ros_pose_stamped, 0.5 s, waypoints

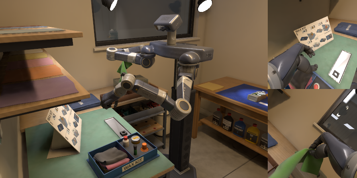R 74 -616 1200, 18 -50 -85, 30 -79 53, 0, tips 13 35 125, 19 49 125, 6 49 127, -10 43 56, -22 42 51. L 547 55 1092, -22 -36 -91, -85 52 0, 34, tips 15 -22 124, 24 -71 125, 6 -71 125, -9 -40 66, -21 -39 60. Base. Camera 955 988 1576, -49 -80 -35, -85 53 -3
right_pose: {position: {x: 0.0736, y: -0.6162, z: 1.1996}, orientation: {x: 0.946, y: 0.171, z: 0.048, w: 0.273}}
right_gripper: {position: 0.0000}
right_thumb: {thumb_x: 0.0126, thumb_y: 0.0351, thumb_z: 0.1253}
right_index: {index_x: 0.0188, index_y: 0.0489, index_z: 0.1249}
right_middle: {middle_x: 0.0059, middle_y: 0.0489, middle_z: 0.1269}
right_ring: {ring_x: -0.0099, ring_y: 0.0430, ring_z: 0.0558}
right_little: {little_x: -0.0217, little_y: 0.0417, little_z: 0.0506}
left_pose: {position: {x: 0.5469, y: 0.0550, z: 1.0917}, orientation: {x: 0.477, y: -0.852, z: 0.105, w: 0.190}}
left_gripper: {position: 0.0344}
left_thumb: {thumb_x: 0.0149, thumb_y: -0.0219, thumb_z: 0.1242}
left_index: {index_x: 0.0238, index_y: -0.0713, index_z: 0.1253}
left_middle: {middle_x: 0.0064, middle_y: -0.0714, middle_z: 0.1253}
left_ring: {ring_x: -0.0095, ring_y: -0.0402, ring_z: 0.0662}
left_little: {little_x: -0.0211, little_y: -0.0392, little_z: 0.0599}
base: {forward: 0.0000, left: 0.0000, turn_left: 0.000}

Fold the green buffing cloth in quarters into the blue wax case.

right_pose: {position: {x: 0.1651, y: -0.6108, z: 1.2103}, orientation: {x: 0.934, y: 0.211, z: 0.061, w: 0.282}}
right_thumb: {thumb_x: 0.0180, thumb_y: 0.0635, thumb_z: 0.1145}
right_index: {index_x: 0.0195, index_y: 0.0350, index_z: 0.1191}
right_middle: {middle_x: 0.0047, middle_y: 0.0351, middle_z: 0.1188}
right_ring: {ring_x: -0.0101, ring_y: 0.0432, ring_z: 0.0557}
right_little: {little_x: -0.0213, little_y: 0.0418, little_z: 0.0505}
left_pose: {position: {x: 0.5471, y: 0.0553, z: 1.0917}, orientation: {x: 0.477, y: -0.852, z: 0.105, w: 0.190}}
left_gripper: {position: 0.0342}
left_thumb: {thumb_x: 0.0150, thumb_y: -0.0219, thumb_z: 0.1243}
left_index: {index_x: 0.0242, index_y: -0.0706, index_z: 0.1253}
left_middle: {middle_x: 0.0063, middle_y: -0.0714, middle_z: 0.1253}
left_ring: {ring_x: -0.0095, ring_y: -0.0402, ring_z: 0.0655}
left_little: {little_x: -0.0209, little_y: -0.0392, little_z: 0.0600}
base: {forward: 0.0000, left: 0.0001, turn_left: 0.000}
